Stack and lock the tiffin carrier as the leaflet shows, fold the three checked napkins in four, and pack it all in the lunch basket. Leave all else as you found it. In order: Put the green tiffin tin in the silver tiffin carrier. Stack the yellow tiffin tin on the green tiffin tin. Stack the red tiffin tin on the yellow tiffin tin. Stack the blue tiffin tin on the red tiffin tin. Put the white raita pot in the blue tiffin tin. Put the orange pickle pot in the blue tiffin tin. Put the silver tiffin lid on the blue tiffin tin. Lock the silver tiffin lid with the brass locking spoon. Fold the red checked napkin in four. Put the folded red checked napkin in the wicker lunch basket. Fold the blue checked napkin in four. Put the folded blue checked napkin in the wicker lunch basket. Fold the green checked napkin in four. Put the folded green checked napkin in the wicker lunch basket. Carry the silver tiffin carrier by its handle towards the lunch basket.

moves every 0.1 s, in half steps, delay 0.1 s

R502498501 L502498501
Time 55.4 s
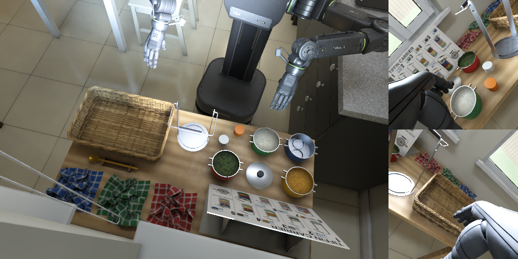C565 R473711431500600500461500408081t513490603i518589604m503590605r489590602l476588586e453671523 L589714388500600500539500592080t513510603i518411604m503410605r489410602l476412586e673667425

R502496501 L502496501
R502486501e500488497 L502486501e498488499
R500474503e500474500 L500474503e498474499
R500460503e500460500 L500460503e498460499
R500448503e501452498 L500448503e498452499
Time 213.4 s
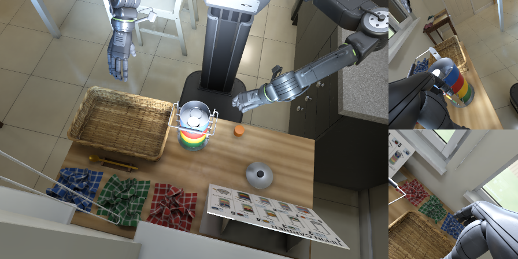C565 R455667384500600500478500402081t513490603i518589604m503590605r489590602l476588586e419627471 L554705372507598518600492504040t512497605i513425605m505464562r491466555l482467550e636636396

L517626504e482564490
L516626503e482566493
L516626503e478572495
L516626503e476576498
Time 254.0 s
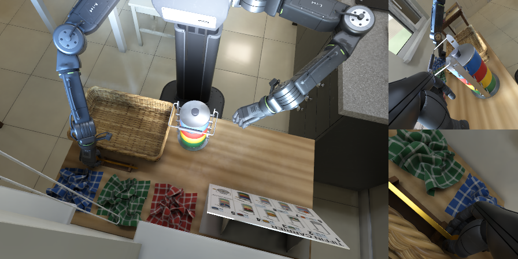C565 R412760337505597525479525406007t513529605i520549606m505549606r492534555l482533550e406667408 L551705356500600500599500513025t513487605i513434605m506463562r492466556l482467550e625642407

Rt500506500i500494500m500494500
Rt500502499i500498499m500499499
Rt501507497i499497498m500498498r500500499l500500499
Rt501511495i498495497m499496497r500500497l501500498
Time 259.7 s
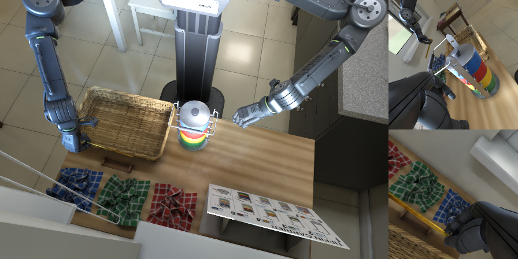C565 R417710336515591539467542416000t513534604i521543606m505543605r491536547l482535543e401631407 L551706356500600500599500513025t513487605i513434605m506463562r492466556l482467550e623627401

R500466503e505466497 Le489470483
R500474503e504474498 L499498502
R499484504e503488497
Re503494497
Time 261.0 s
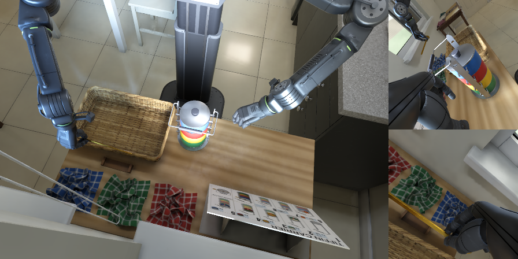C565 R417703336515591539467542416000t513534604i521543606m505543605r491536547l482535543e401623406 L551705356500600500599500513025t513487605i513434605m506463562r492466556l482467550e621621398

Ri493479489 L500500521 B509502500
L501500527 B511502500
L501498533 B512502500
L500498537 B514502500
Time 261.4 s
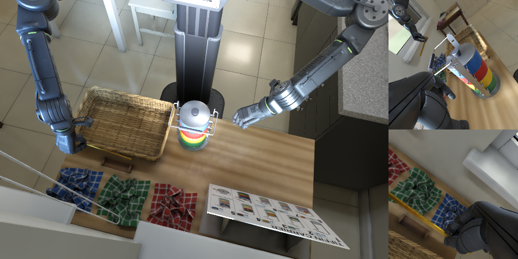C565 R417703331515591539467542416000t513534604i520543606m505543605r491536547l482535543e401623402 L551706355500600500599500513025t513487605i513434605m506463562r492466556l482467550e622621397

L501498540 B515503499
L501498540 B515503499
L501498540 B514503500
L502498538 B514503500
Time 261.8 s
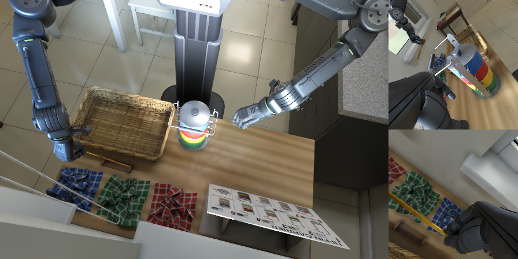C565 R416703325515591539467542416000t513534604i520543606m505543605r491536547l482535543e401623396 L551705355500600500599500513025t513487605i513434605m506463562r492466556l482467550e624621394

L502498538 B513502500
L501498533 B511502500
L500498528 B509502500
L499498523 B507501500
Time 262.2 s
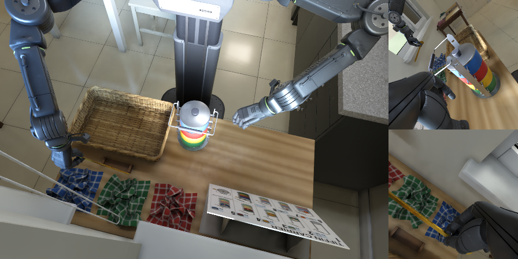C565 R416703319515591539467542416000t513534604i520543606m505543605r491536547l482535543e401623391 L551705355500600500599500513025t513487605i513434605m506463562r492466556l482467550e625622392

L500498518 B505501500
hold
hold
hold
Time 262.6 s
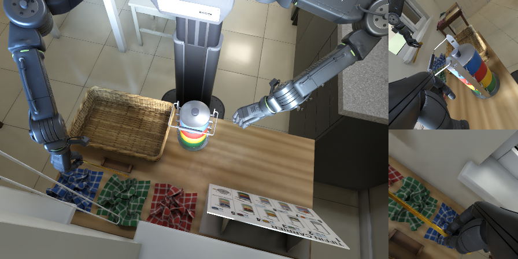C565 R416703317515591539467542416000t513534604i520543606m505543605r491536547l482535543e401623388 L551705356500600500599500513025t513487605i513434605m506463562r492466556l482467550e626622392

hold
L499500502
hold
hold
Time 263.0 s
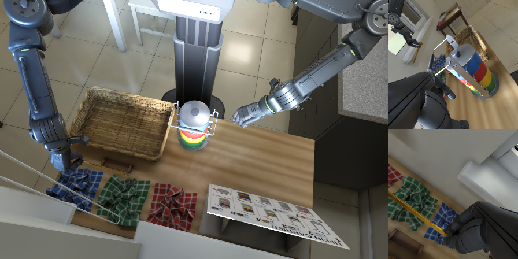C565 R416703318515591539467542416000t513534604i520543606m505543605r491536547l482535543e401623388 L551705356500600500599500513025t513487605i513434605m506463562r492466556l482467550e626622392

Ri494478488
hold
hold
R503498518504500498500
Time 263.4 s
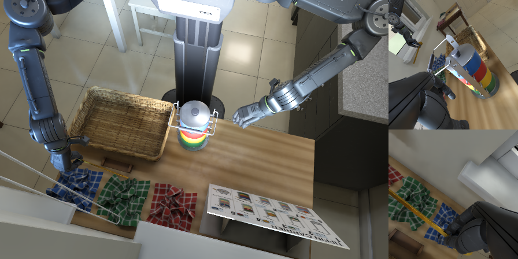C565 R416703318515591539467542416000t513534604i519544606m505542605r491536547l482535543e401623388 L551705356500600500599500513025t513487605i513434605m506463562r492466556l482467550e626622392

R507500535511500496500m498484490
R512500560519500493500
R515498578525498492500
R517498588529498490500
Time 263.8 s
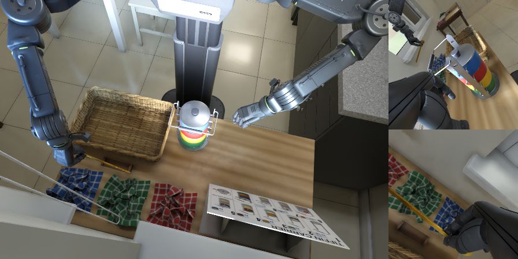C565 R418703326518586547468551420000t514534604i519544606m506542605r491536547l482535543e398623391 L551705356500600500599500513025t513487605i513434605m506463562r492466556l482467550e626622392

R519498592530498489500e478496523
R521500593533498489500e482492521
R522500595533498489500
R526502593533498489500
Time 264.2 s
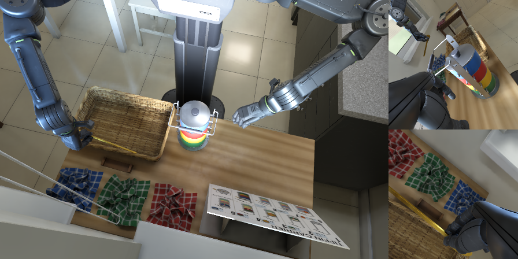C565 R421703340522577560472564429000t514534604i519544606m506542605r491536547l482535543e394622395 L551705356500600500599500513025t513487605i513434605m506463562r492466556l482467550e626622392

R530504591533498489500
R536506585530498489500
R539506578529498490500e500498500
R542506572529498490500e508496488
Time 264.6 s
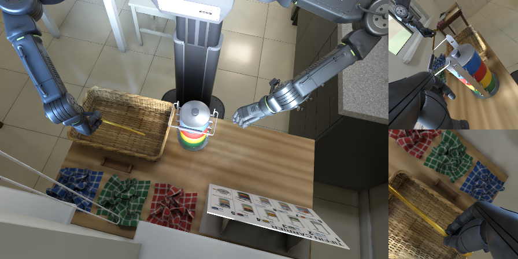C565 R426703356525563573477578441000t514534604i519544606m506542605r491536547l482535543e392622398 L551705356500600500599500513025t513487605i513434605m506463562r492466556l482467550e626621392

R545508567529498490500t505536478m498485491e509498489
R548510567529498490500e510510488
R551510567527498489500
R551512567526498491500
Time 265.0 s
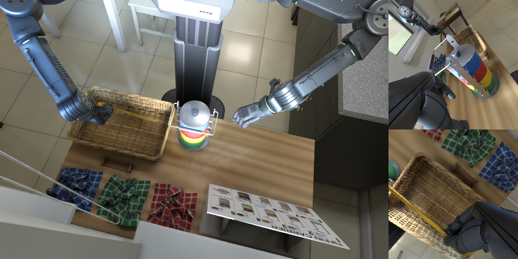C565 R434705368527548583482587455000t513534604i519544606m505542605r491536547l482535543e392622397 L551705356500600500599500513025t513487605i513434605m506463562r492466556l482467550e626621392

R549510563526498491500
R541508553522498492500
R533506541518500494500
R521502525
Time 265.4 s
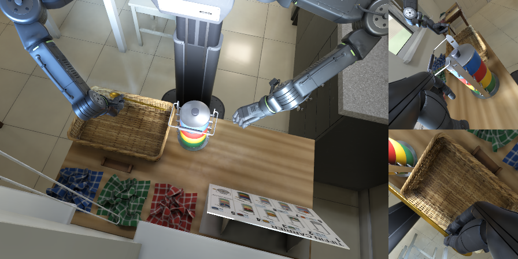C565 R443706379528533590487594469000t513534604i519544606m505542605r491536547l482535543e394626396 L551705356500600500599500513025t513487605i513434605m506463562r492466556l482467550e626622392

hold
R500500506501500498500
hold
hold
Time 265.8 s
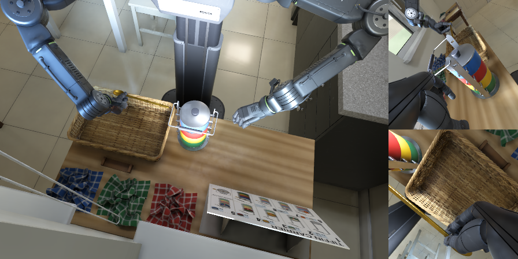C565 R444706380529531591488595471000t513534604i519544606m505542605r491536547l482535543e394627396 L551705356500600500599500513025t513487605i513434605m506463562r492466556l482467550e626622392

R504498501e505496494
R507498501500498497500e510490485
R514500499501498493500e514494483
R515500497502498491500e514498483
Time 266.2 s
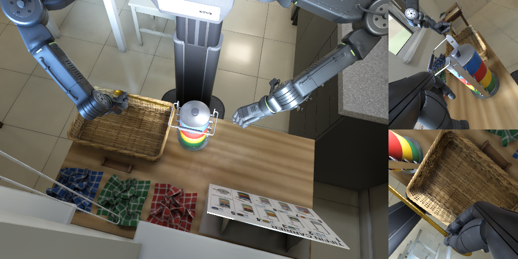C565 R445706380528531591489595471000t513534604i519544606m505542605r491536547l482535543e395626395 L551705356500600500599500513025t513487605i513434605m506463562r492466556l482467550e626621392

R518500497502498491500e513504488
R518502497499498492500e512504486
R517500499499498492500e509504489
R513500500e506504492
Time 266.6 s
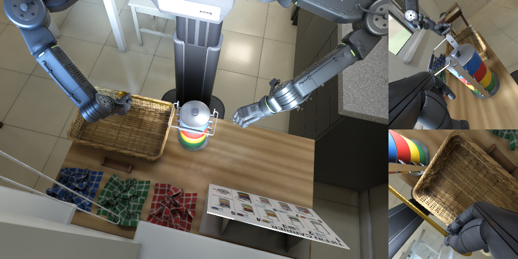C565 R448706379529528591494596472000t513534604i519544606m505542605r491536547l482535543e397626393 L551705356500600500599500513025t513487605i513434605m506463562r492466556l482467550e626621392

Re503508500
hold
R500500503501500498500
Rt505535478m498485490
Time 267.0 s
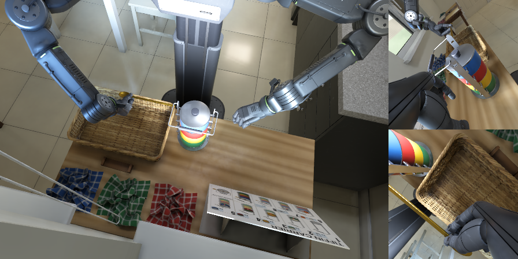C565 R450706379529528592496596472000t513534604i519544606m505542605r491536547l482535543e398627392 L551705356500600500599500513025t513487605i513434605m506463562r492466556l482467550e626621392

hold
hold
R503498503
R507498501
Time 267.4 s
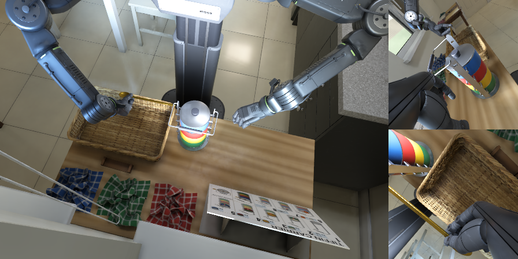C565 R450706379529527592497596473000t513534604i519544606m506542605r491536547l482535543e398627392 L551705356500600500599500513025t513487605i513434605m506463562r492466556l482467550e626621392

R511498499
R511498499
hold
hold
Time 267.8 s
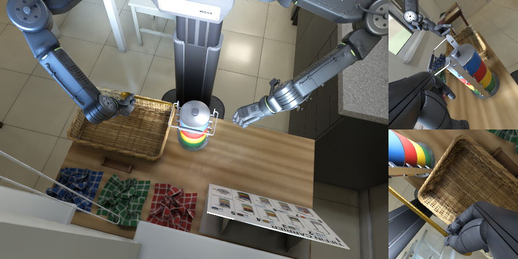C565 R452706379529527592497596473000t513534604i519544606m506542605r491536547l482535543e398628392 L551705356500600500599500513025t513487605i513434605m506463562r492466556l482467550e626621392

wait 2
R500498500
R503498497
R504498498
R506500500
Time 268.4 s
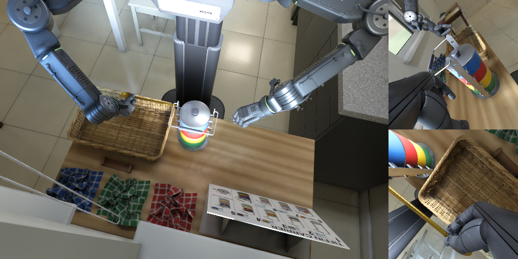C565 R452706378529527592497596473000t513534604i519544606m506542605r491536547l482535543e399628391 L551705356500600500599500513025t513487605i513434605m506463562r492466556l482467550e626621392

R507500501
R510498501
R513498500
R513498500
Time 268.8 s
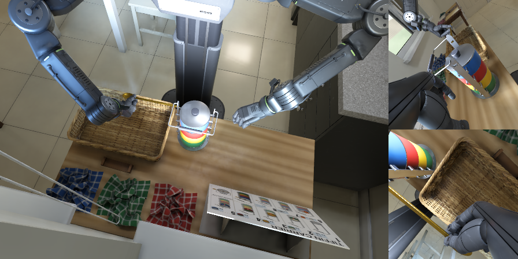C565 R453706378529527592497596473000t513534604i519544606m506542605r491536547l482535543e400628390 L551705356500600500599500513025t513487605i513434605m506463562r492466556l482467550e626621392

R511500499
R511500499
R510498501
R507498501
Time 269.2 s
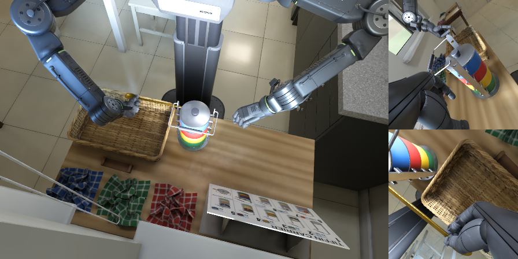C565 R456706377529527592497596473000t513534604i519544606m506542605r491536547l482535543e401628389 L551705356500600500599500513025t513487605i513434605m506463562r492466556l482467550e626621392

R508498499
R511500499
R517500499
R523498498e516498484
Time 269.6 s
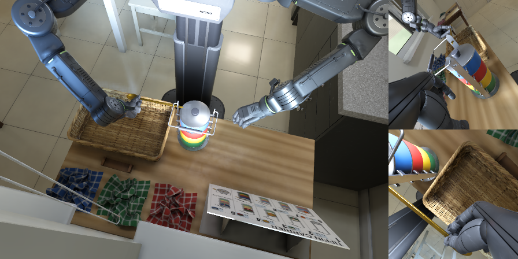C565 R457706377529527592497596473000t513534604i519544606m506542605r491536547l482535543e402629389 L551705356500600500599500513025t513487605i513434605m506463562r492466556l482467550e626621392

R527498496
R527498496
R524498497
R517498499
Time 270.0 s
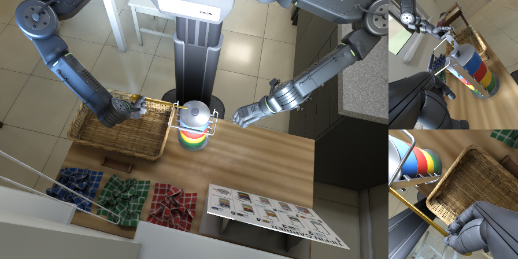C565 R462706376529527592496596473000t513534604i519544606m506542605r491536547l482535543e404629386 L551705356500600500599500513025t513487605i513434605m506463562r492466556l482467550e626622392

hold
hold
R499500502
hold
Rt504535479
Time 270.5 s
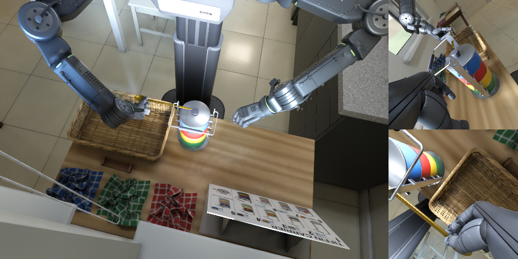C565 R464706376529527592497596473000t513534604i519544606m506542605r491536547l482535543e406629385 L551705356500600500599500513025t513487605i513434605m506463562r492466556l482467550e626622392

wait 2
R507500501
R514498499
R525498498
R534498494
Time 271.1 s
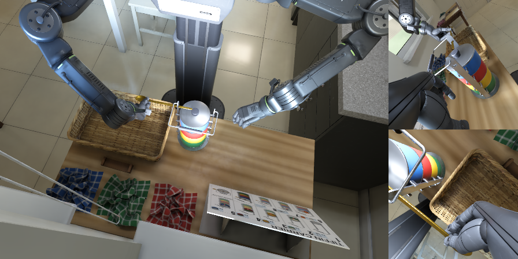C565 R465706375529527592496596473000t513534604i519544606m506542605r491536547l482535543e406629385 L551705356500600500599500513025t513487605i513434605m506463562r492466556l482467550e626622392

R539500494
R541500492
R541500492
R539498494
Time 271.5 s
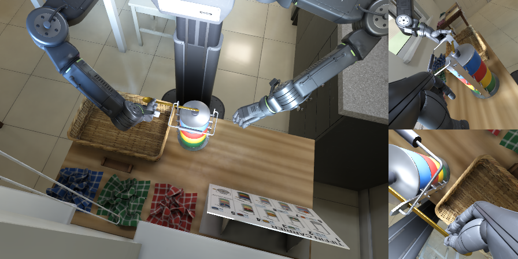C565 R472706374529527592496596473000t513534604i519544606m506542605r491536547l482535543e411630382 L551705356500600500599500513025t513487605i513434605m506463562r492466556l482467550e626622392

R539498494e531502482
R539498494
R534498494
R525500498
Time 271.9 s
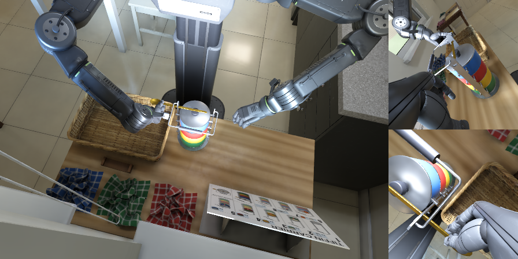C565 R479706372529527592496596473000t513534604i519544606m506542605r491536547l482535543e416631379 L551705356500600500599500513025t513487605i513434605m506463562r492466556l482467550e626622392

hold
R504500501
hold
R499498502
hold
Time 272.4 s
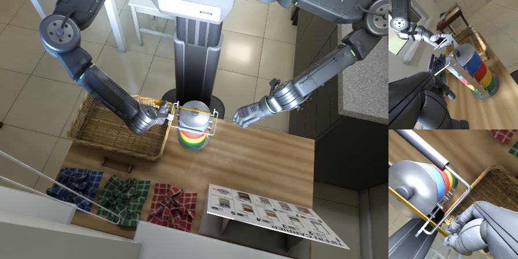C565 R482706372529527592497596473000t513534604i519544606m506542605r491536547l482535543e418632378 L551705356500600500599500513025t513487605i513434605m506463562r492466556l482467550e626622392

hold
R500498503
R503498503
R506498502
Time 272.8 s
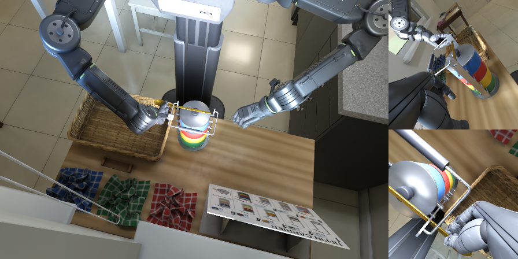C565 R482706372529527592496596473000t513534604i519544606m506542605r491536547l482535543e419632378 L551705356500600500599500513025t513487605i513434605m506463562r492466556l482467550e626622392

R508500499
R508500499
R510498501
R510498501
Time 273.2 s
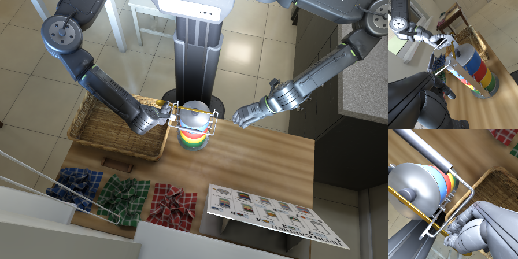C565 R484706371529527592496596473000t513534604i519544606m506542605r491536547l482535543e420632377 L551705356500600500599500513025t513487605i513434605m506463562r492466556l482467550e626622392

R510498501
R508498499
R506498500
hold
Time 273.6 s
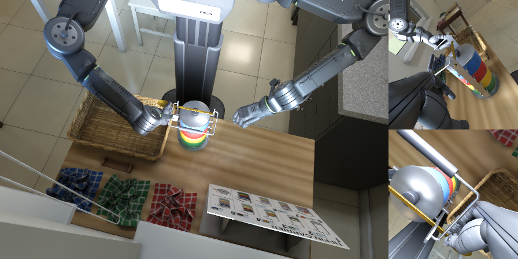C565 R486706371529527592496596473000t513534604i519544606m506542605r491536547l482535543e421633377 L551705356500600500599500513025t513487605i513434605m506463562r492466556l482467550e626622392

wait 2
Rt503527486i496483491m498489493
Rt501510497i499494498m499496498
Rt500499500i500501500m500501500
Rt500499500m500501500
Rt500498500i499501500m500501500
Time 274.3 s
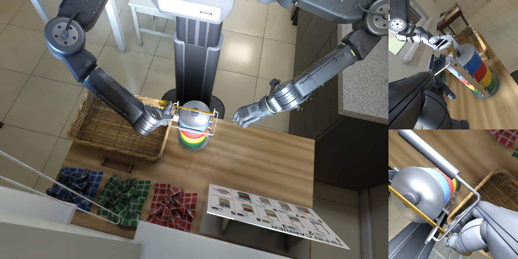C565 R486706371529527592497596473000t513533605i520546606m506544606r491536547l482535543e421633376 L551705356500600500599500513025t513487605i513434605m506463562r492466556l482467550e626622392

Rt500498499i499502499m500502499
hold
hold
Rt500497500i500504500m500504500r500500501l500500501
